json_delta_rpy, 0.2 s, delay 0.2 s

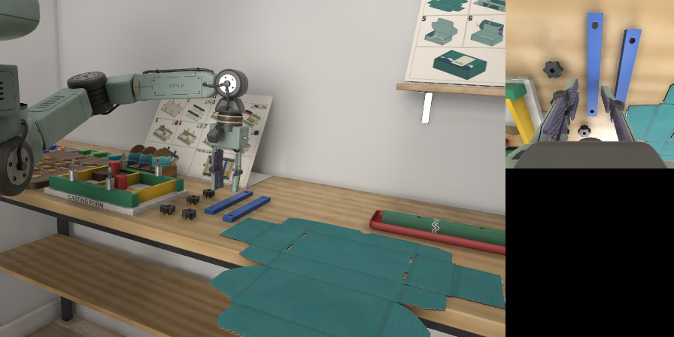R 669 -232 906, -1 1 -100, 1 -100 -1, 39. Base. Camera -207 -740 1173, 87 44 -22, 46 -89 6

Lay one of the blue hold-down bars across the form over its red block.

{"arm": {"position": {"x": 0.4, "y": -0.2, "z": 0.1}, "rotation": {"roll": 0.0, "pitch": -0.1, "yaw": 0.0}}}
